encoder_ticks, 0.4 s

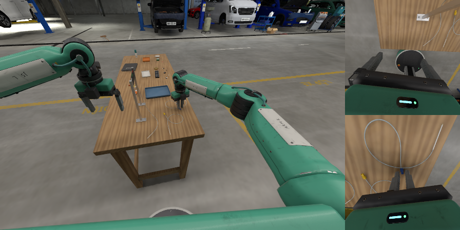R joints 84 12 -88 52 -95 91 -165, 749 -95 24, -6 -3 -100, 43 -90 0, 16. L joints 106 52 -89 112 -76 99 -119, 519 245 224, 0 0 -100, 0 -100 0, 110. Torso joints 591. Camera 139 -4 536, 72 -4 -69, -6 -100 0
2998,2184,1052,2645,967,3081,170,16,3251,2643,1040,3325,1185,3175,697,110,591

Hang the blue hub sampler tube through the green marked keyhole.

2993,2181,1049,2639,965,3075,166,16,3251,2643,1040,3325,1185,3175,697,110,591
